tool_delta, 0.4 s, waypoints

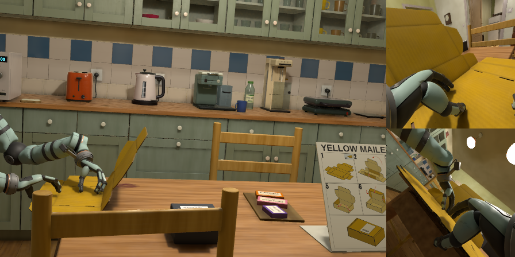R -427 456 1433, 58 74 33, 65 -67 37, 55, tips 14 4 104, 18 71 106, 4 72 105. L -313 444 1494, -5 81 -58, -96 12 25, 41, tips 17 -13 104, 18 -67 105, 4 -68 105. Base. Camera 460, 1 14 99, 100 -8 0

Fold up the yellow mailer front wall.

R499508497506499502497t498504500i500500500m500500500 L495501509499500500504t489505500i500500500m499502502 B500500500
